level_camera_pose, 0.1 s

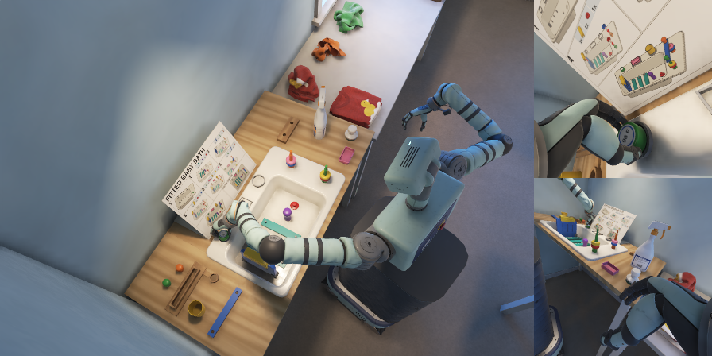R 547 1387 960, -11 90 -42, -97 0 24, 56, tips 13 5 105, 18 73 105, 4 73 106. L -303 1474 518, 1 97 -22, 100 -1 1, 35, tips 13 -14 105, 17 -62 105, 4 -62 105. Base. Camera 1597, -7 88 47, 100 8 0
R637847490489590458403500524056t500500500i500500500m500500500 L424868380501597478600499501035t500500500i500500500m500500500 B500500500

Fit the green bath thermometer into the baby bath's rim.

L424869381501598478600499501021t501484497i499511498m500507498
